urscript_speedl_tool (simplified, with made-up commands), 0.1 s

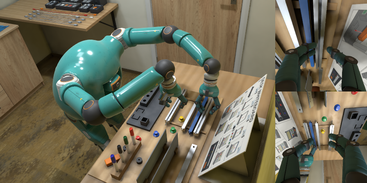R 52 778 794, 13 97 21, -87 1 49, 39, tips 0 -29 146, 12 27 147, -12 27 147. L 209 921 874, -10 98 -19, 87 0 -49, 28, tips 0 24 145, 12 -19 144, -12 -23 146. Base. Camera 980, -9 65 75, 99 14 0

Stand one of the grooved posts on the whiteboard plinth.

right: speedl(in_tool([0.000, 0.000, 0.000, 0.00, 0.00, 0.00]), a=5)
right: rq_move(175)
right: set_thumb([0.000, 0.000, 0.000])
right: set_index([0.000, 0.000, 0.000])
right: set_middle([0.000, 0.000, 0.000])
left: speedl(in_tool([0.009, 0.027, 0.018, 0.00, 0.00, 0.00]), a=5)
left: rq_move(186)
left: set_thumb([0.000, 0.000, 0.000])
left: set_index([0.000, -0.005, 0.010])
left: set_middle([0.000, 0.000, 0.000])
set_base([0.000, 0.000, 0.00])
